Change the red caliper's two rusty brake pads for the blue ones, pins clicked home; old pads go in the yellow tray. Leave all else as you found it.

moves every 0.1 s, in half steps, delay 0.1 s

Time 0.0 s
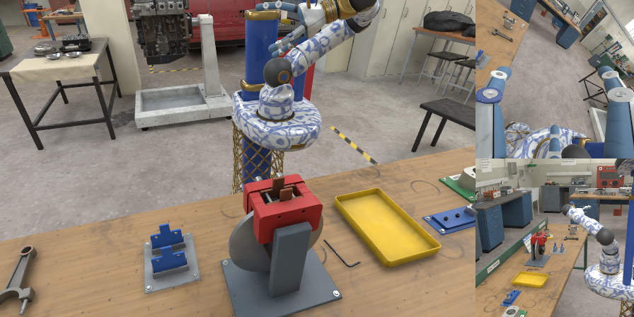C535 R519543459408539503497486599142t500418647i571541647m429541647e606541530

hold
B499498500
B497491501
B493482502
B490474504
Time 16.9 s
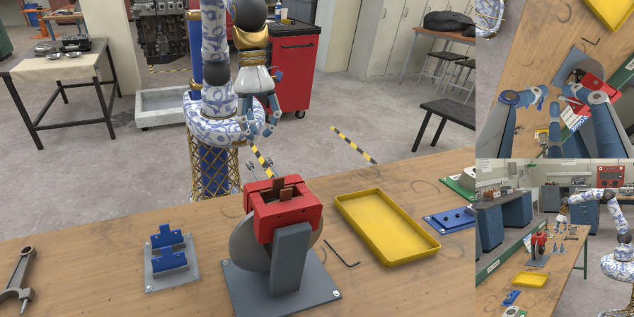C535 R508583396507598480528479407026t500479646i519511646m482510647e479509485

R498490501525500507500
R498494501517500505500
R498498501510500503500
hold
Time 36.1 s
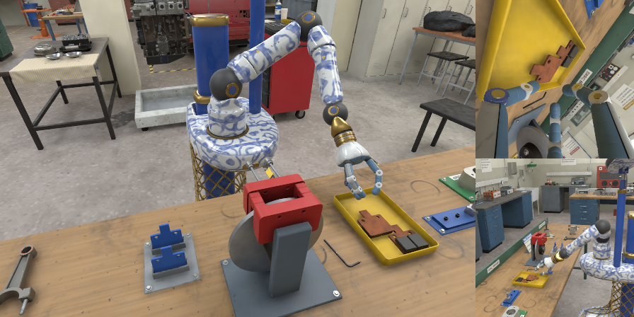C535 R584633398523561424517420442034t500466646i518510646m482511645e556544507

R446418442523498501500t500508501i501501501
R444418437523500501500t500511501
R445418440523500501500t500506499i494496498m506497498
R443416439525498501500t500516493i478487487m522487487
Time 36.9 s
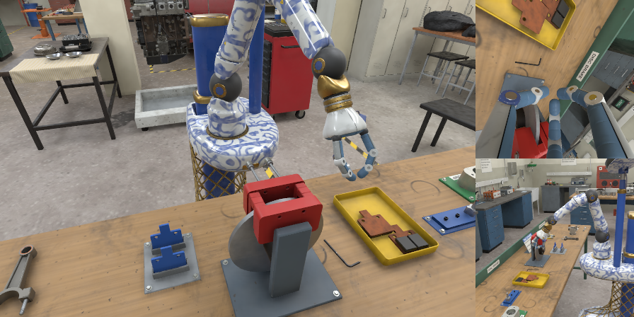C535 R560596372524584452519447417013t500482645i511506643m489506643e508505465

R439428446523498501500
R430444456522498504500m496502501
R417460469519500506500
R403478482516500509500
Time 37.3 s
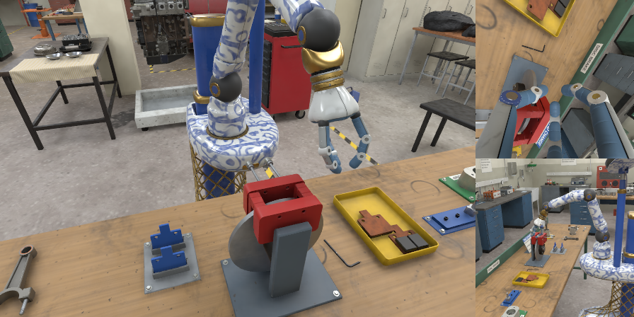C535 R544583363522591466521461410026t500479647i518510647m482510647e504506459

R394490491516500511500
R393498495515500513500
R390500497513500512500
R390500497513500512500
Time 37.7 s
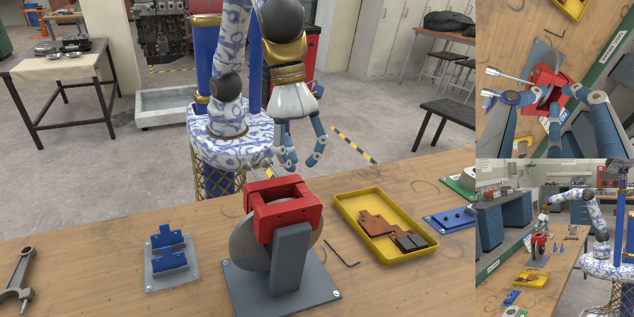C535 R520582362515596476524473407026t500479647i519511647m481511647e500506456

R388500498515500513500
R392504497513498512500
R394510500513498512500e496510472
R399522501512500510500
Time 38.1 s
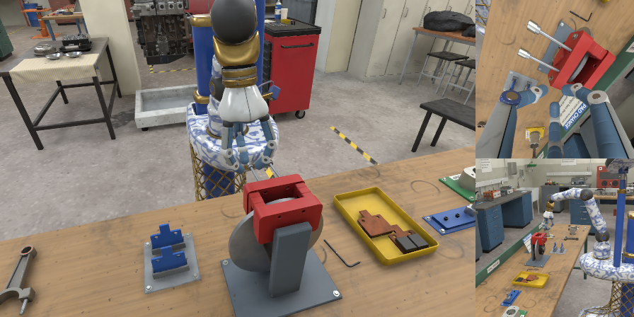C535 R499582362508599485527483405026t500479647i519511647m481511647e498507453

R409538504508500507500
R416556508505500506500
R424570511503500505500
R430578512503502503500
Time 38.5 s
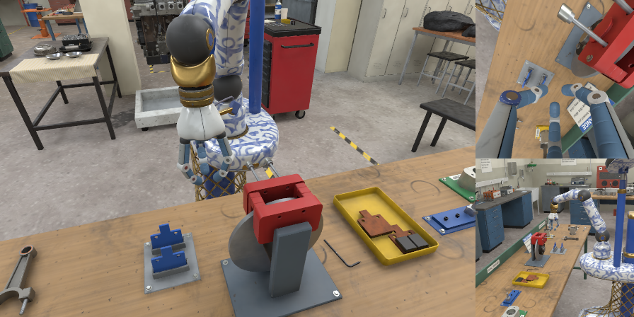C535 R477594364503600491528490404026t500479647i519511647m481511647e495510446

R431582513
R431582513502500501500
R431582515
R433580514501500502500
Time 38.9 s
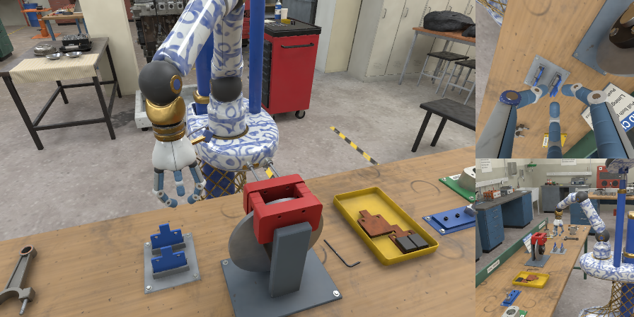C535 R462613367503600493527492404026t500479647i519511647m481511647e491513438

R440568511501500502500
R458548508
R473530507
R489514503
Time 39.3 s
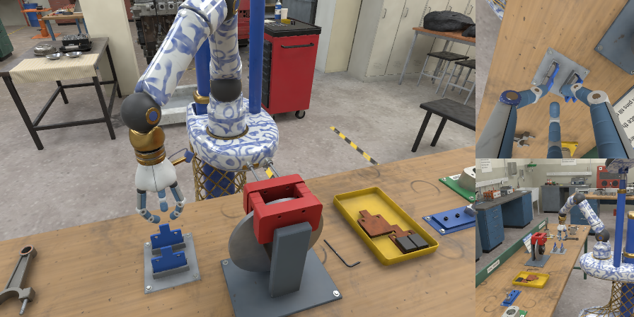C535 R453624369502600494527494404026t500479647i519511647m481511647e487517432

hold
hold
R500504500
R498512499502500501500
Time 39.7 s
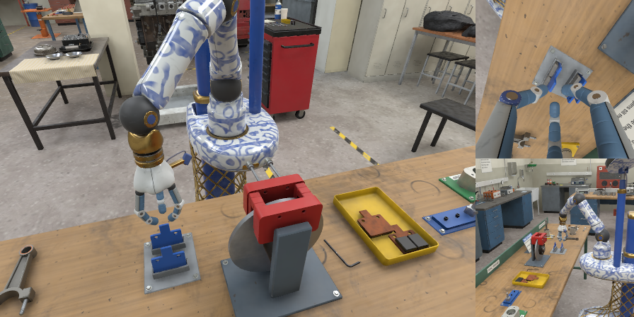C535 R452625370502600494527493404026t500479647i519511647m481511647e487517432

R496524499
R496534499t500504500i497499500m503499500
R496538499t500506500i496498500m504498500
R496536499499498502500t500506500i495498500m504497500e502518480
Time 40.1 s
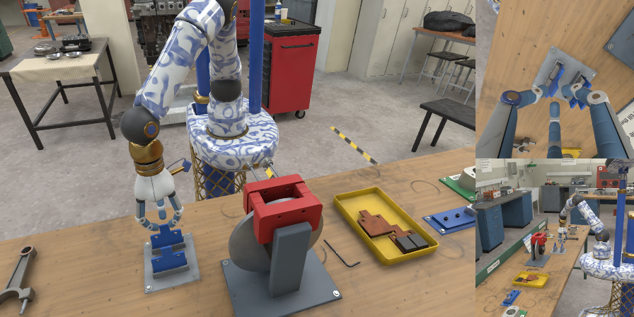C535 R451632369502600495527494404022t500482647i517510647m483510647e486521428

R498526499t500506500i495497500m505497500
R500516500t500506500i495497500m505497500
R500508500t500506500i495497500m505497500
Rt500506500i495497500m505497500
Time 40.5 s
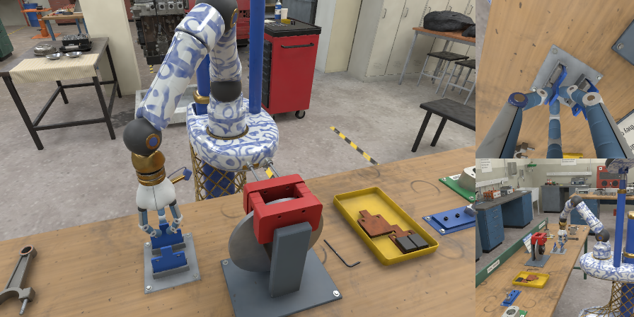C535 R451636369501600495528494404010t500489648i512507647m488507647e486523425

Rt500508496i492495495m508495495
Rt500520487i477485482m524486482
Rt500531476i466478466m535479465
Rt500534472i468478465m533477464
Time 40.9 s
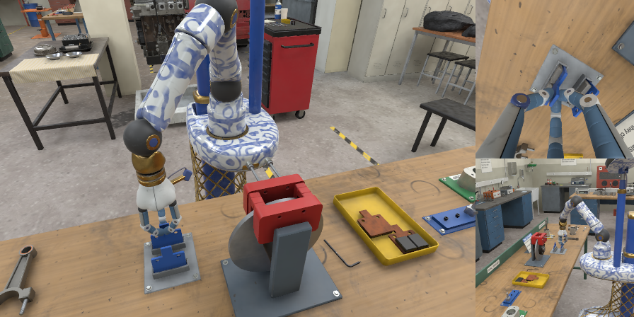C535 R451636369501600495528495404001t500491646i505506644m495506644e486523425

Rt500534473i467478464m533478464
Rt500533474
R498496499
hold
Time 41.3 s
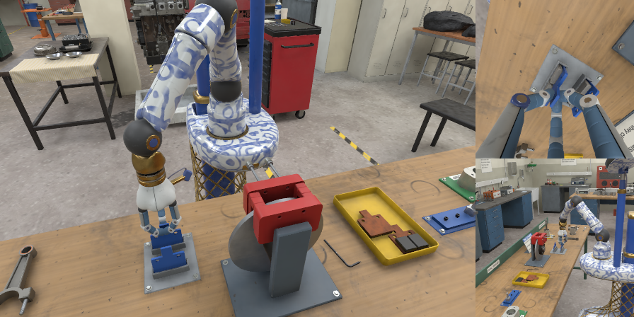C535 R451636369501600494528494404000t500492646i505506644m495506644e486523425

R499496502
hold
hold
hold
R500488500
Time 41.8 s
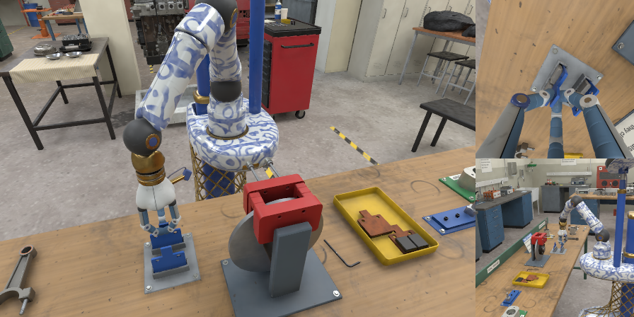C535 R451636369501600494528494404000t500492646i505506644m495506644e486523426

R499474502
R499452504
R501434502
R512424495502500501500
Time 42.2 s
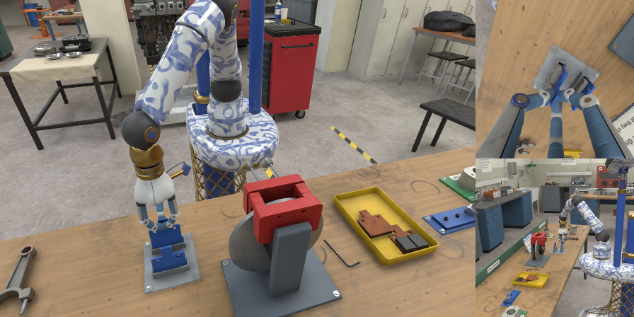C535 R450629370501600494528494404000t500492646i505506644m495506644e487519430

R525420487
R541416475504500499500
R552414465
R556416460504500501500
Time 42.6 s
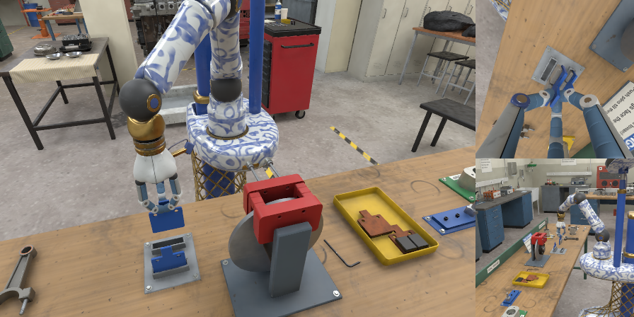C535 R457611365501600496528496404000t500492646i505506644m495506644e491515435

R558416461
R558416461502500501500
R558416461502500501500
R558416461502500501500e519516478
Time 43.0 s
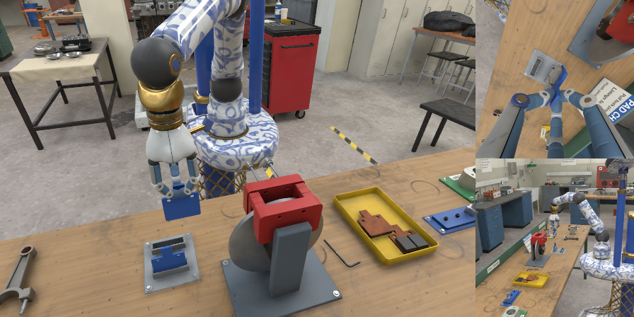C535 R470592356500600498528498404000t500492646i505506644m495506644e494516434

R559416461502500499500e517524470
R562424466502500499500
R565434471502500501500
R572452482502500501500
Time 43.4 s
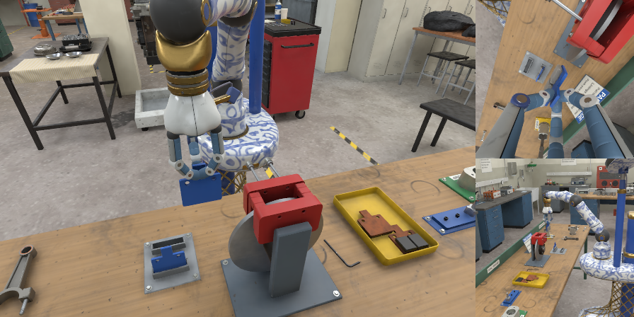C535 R483575348500600500528500404000t500492646i505506644m495506644e498522427

R583472493
R591490504
R593498511
R594502513
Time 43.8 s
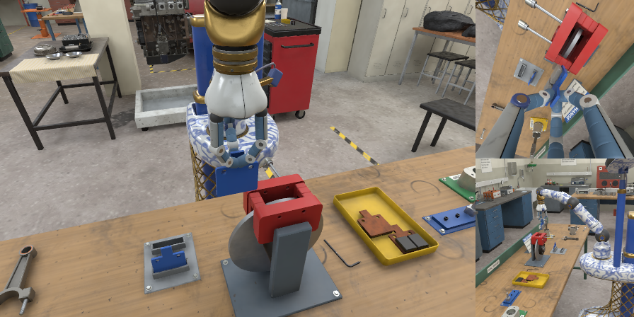C535 R499570347499600500528501404000t500492646i505506644m495506644e502524426

R586504513
R566502509
R540500506
R518500503
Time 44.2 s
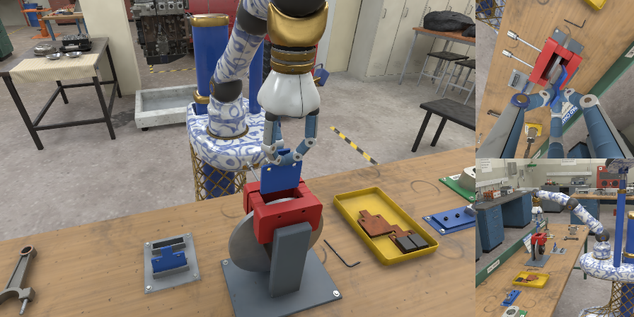C535 R519571349499600500528500404000t500492646i505506644m495506644e510524429

R504498501
hold
hold
hold
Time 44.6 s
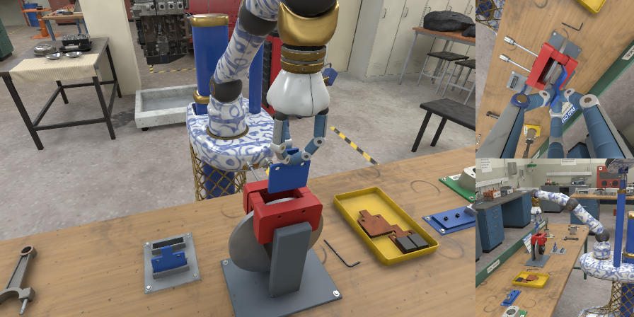C535 R520571349500600500528500404000t500492646i505506644m495506644e510524429

hold
hold
hold
R499500502
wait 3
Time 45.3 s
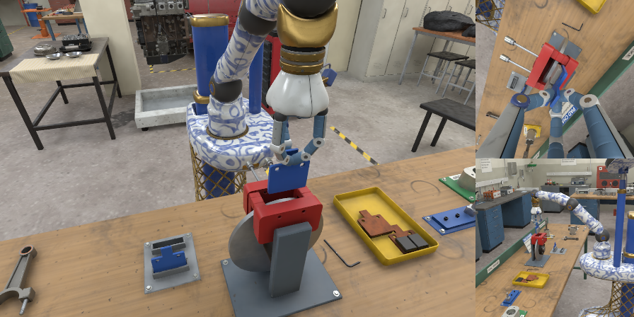C535 R520571350500600500528500404000t500492646i505506644m495506644e510524429

R494512498497500497500
R492526498493500496500
R494524500
R498518499496500499500
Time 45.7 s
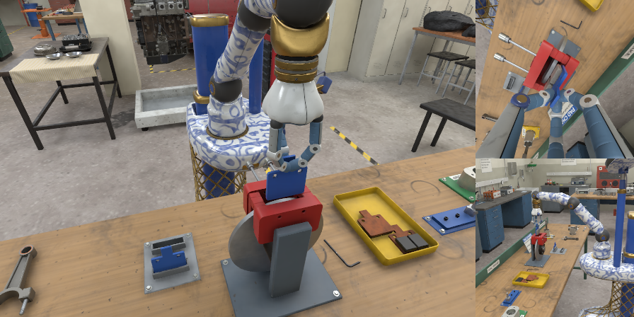C535 R519575349502600497528497404000t500492646i505506644m495506644e510522432

R501510496494500498500
R502504494492500498500
R502508494492500498500
R501516496
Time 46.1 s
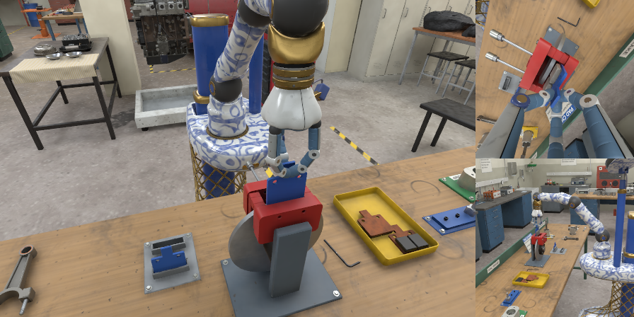C535 R519577348503600493528492404000t500492646i505506644m496506644e510520434

R501524496t500532475
R501530496
R501538496506500502500
R501540498510500503500
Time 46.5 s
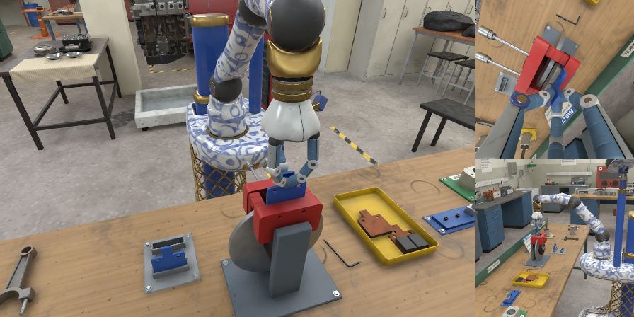C535 R519582348503600493528492404000t500492646i505506644m496506644e510520434

R501542496510500503500
R501538498508500502500
R501532498e512514489
R500524500504500501500
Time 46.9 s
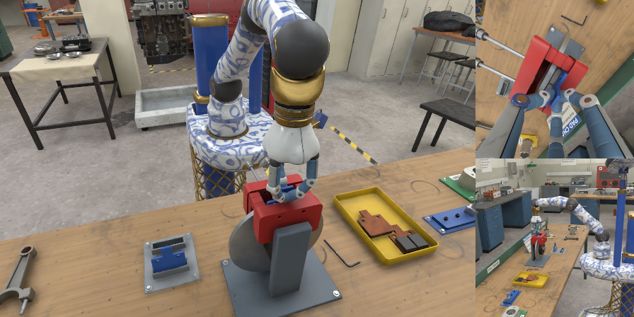C535 R519591348501600500528499404000t500492646i505506644m496507644e511524429

R500514500
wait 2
R500510500t500518489i481487485m519487485
R500508500t500499500i499500500m501500500
R500504500i501500500m499500500
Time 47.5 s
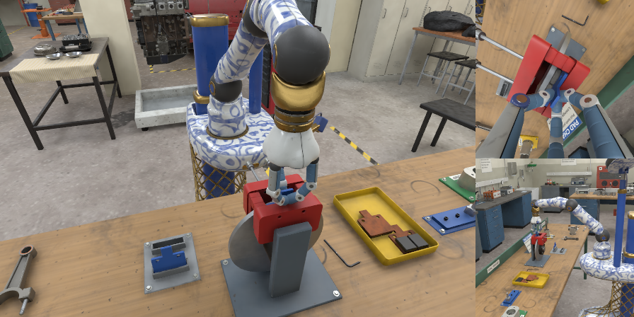C535 R519592348501600500528500404001t500492646i505507644m495507644e513525428

R500500500t500499500i501501500m499501500
R500494500t500499499i501501500m499501500
R498484499t500498499i502501500m498501500
R498466499t500491500i507503501m492503501
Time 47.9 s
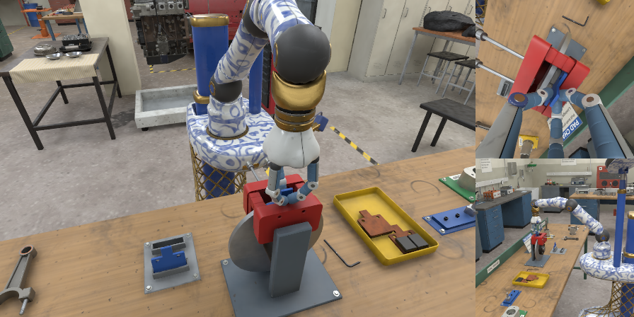C535 R519591348500600501528501404006t500488646i508508645m493508644e513525428

R496454501500504500500t500494500i504500501m496500501
R481460501500522500500t500492501i508502502m492502502
R465472500500542500500t500496500i506501501m494501501
R448488501500562500500m494501501
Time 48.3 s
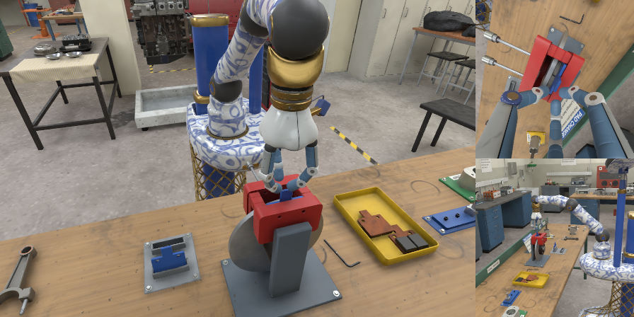C535 R515582348501600501512501401021t500479646i515510646m485510646e510524428

R433498501500578500500t500499500i503501500
R429502502499582502500
R429502502499582502500
R429502502500584500500
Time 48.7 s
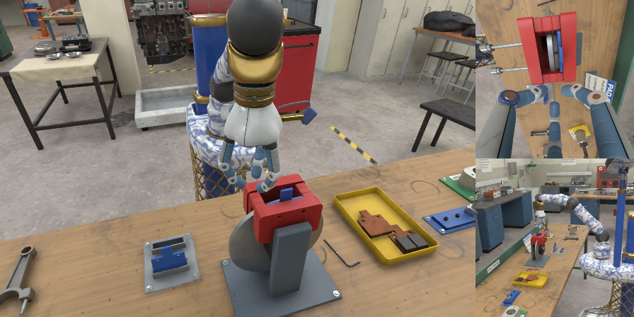C535 R500582348500600500453500412026t500478646i518511646m482510646e507523429

R429504502500584500500e494504492
R430512502500584500500
R436520504500582500500
R440534505500584500500
